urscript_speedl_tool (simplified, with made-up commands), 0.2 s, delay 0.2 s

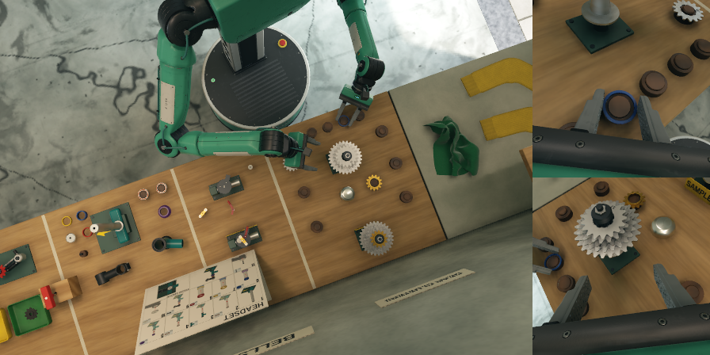R 164 1321 187, 71 70 -10, -13 0 -99, 78. L 290 1431 339, -32 63 -71, -91 0 41, 42. Base. Camera 1457, 0 100 9, 100 0 0

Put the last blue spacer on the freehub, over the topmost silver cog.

right: speedl(in_tool([-0.195, 0.035, -0.020, -0.19, 0.18, 0.17]), a=5)
right: rq_move(74)
left: speedl(in_tool([0.151, -0.015, -0.056, -0.04, 0.00, 0.02]), a=5)
left: rq_move(181)
set_base([0.000, 0.000, 0.00])
